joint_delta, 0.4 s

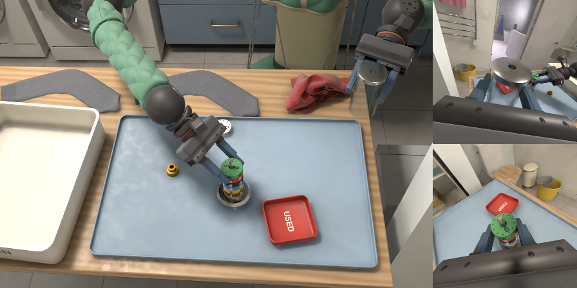R joints 82 24 -76 81 -73 50 -33, 923 128 119, 14 80 -58, 99 -17 0, 44. L joints 126 77 -118 136 29 -54 -101, 715 349 260, 96 -9 -26, -9 -100 0, 57. Torso joints 508. Camera 1428 386 1023, -50 -29 -82, -42 90 -6

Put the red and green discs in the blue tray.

R532493514488510527513490 L500500500500500500500490
